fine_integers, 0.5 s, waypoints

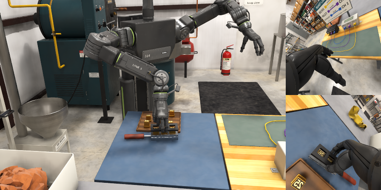R 523 -253 60, -18 13 -98, 80 -55 -22, 38, tips 12 13 104, 20 64 106, 6 64 105, -8 36 48, -18 35 44. L 502 306 289, 0 0 -100, -100 0 0, 81, tips 13 10 103, 18 -89 104, 3 -89 105, -11 -90 102, -24 -88 86. Base. Camera 1324 -850 598, -79 49 -37, 54 84 -4
52319,-25256,6023,-26040,-13662,1443,3830,1201,1304,10430,1985,6380,10554,561,6406,10527,-805,3586,4800,-1801,3471,4379,50221,30600,28915,22215,-22191,-7,8060,1264,1029,10332,1775,-8899,10427,334,-8948,10526,-1056,-9014,10208,-2365,-8785,8575,0,0,0

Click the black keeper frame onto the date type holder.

51901,-25036,5576,-27748,-14578,-148,2336,1399,2103,10330,1909,5988,10453,547,6098,10492,-805,3585,4898,-1777,3476,4385,50208,30612,28919,22225,-22191,-4,8060,1263,1029,10332,1776,-8899,10427,334,-8948,10526,-1057,-9014,10208,-2365,-8785,8576,3,1,3
